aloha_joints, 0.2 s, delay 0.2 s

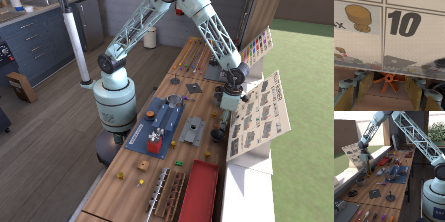R joints 103 38 97 0 44 -13, -157 -778 27, 0 0 -100, -100 0 0, 69. Torso joints 22. Base. Camera -1009 -691 823, 72 20 -66, 30 -95 3
[1.805, 0.672, 1.699, -0.002, 0.768, -0.230, 0.39, 0.022, 0.000, 0.000, 0.000]

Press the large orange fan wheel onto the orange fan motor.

[1.807, 0.659, 1.713, -0.002, 0.767, -0.233, 0.33, 0.022, 0.000, 0.000, 0.000]
